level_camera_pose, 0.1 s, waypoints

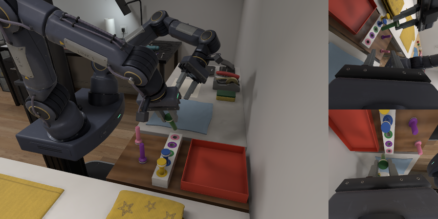R 14 357 556, 31 87 38, -93 20 30, 27. L 62 339 698, -48 65 -59, -70 -69 -18, 44. Base. Camera 529, 0 51 86, 100 1 0
R503589389531587538407520530027 L516585424452565441430431482044 B500500500

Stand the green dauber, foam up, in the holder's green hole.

R504592388521594527405514528000 L516586425455570445427436478044
